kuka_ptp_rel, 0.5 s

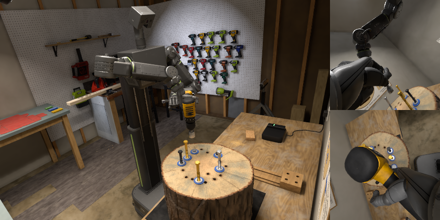R joints 107 43 -116 117 -119 57 45, 564 -123 1202, 81 46 -37, -18 -41 -89, 26, tips 28 20 95, 18 81 101, 5 37 75, -8 29 69, -25 42 68. L joints 22 25 -70 122 -40 -31 66, 394 -120 1141, 55 -61 -57, -38 43 -82, 0, tips 29 -55 86, 17 -35 54, 5 -34 54, -8 -32 49, -18 -32 46. Torso joints 922. Base. Camera 1113 -817 1566, -69 61 -38, 70 71 -12

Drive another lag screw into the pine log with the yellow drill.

R: PTP_REL {A1 -0.03, A2 3.40, A3 -1.17, A4 3.21, A5 -2.07, A6 -0.09, A7 0.30}
R: GRIP(11.8)
L: PTP_REL {A1 -1.92, A2 -2.46, A3 -1.21, A4 -1.02, A5 -2.66, A6 -0.80, A7 -0.48}
